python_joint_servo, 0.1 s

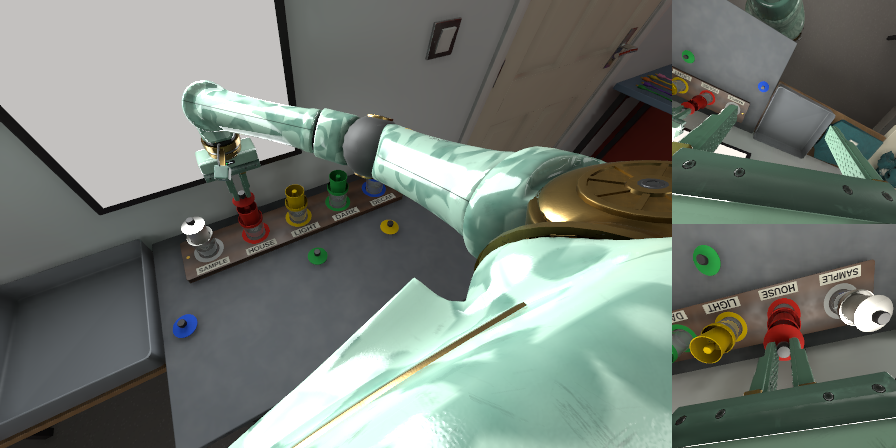R joints 68 20 -61 62 99 -116 88, 573 -183 169, 0 0 -100, 26 97 0, 16. L joints 139 34 -111 106 162 -107 98, 385 148 470, 0 0 -100, 0 100 0, 110. Torso joints 441. Base. Head -41 52. Camera 92 -50 631, 46 -41 -79, -66 -75 0
right.servo_j([1.193, 0.351, -1.072, 1.076, 1.729, -2.025, 1.533])
right.gripper.move(0.016)
left.servo_j([2.431, 0.602, -1.939, 1.847, 2.822, -1.864, 1.703])
left.gripper.move(0.110)
torso.move(0.441)
base.move(0.000, 0.000, 0.000)
head.move(-0.721, 0.910)

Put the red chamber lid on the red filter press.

right.servo_j([1.184, 0.348, -1.072, 1.070, 1.715, -2.011, 1.523])
right.gripper.move(0.006)
head.move(-0.719, 0.910)
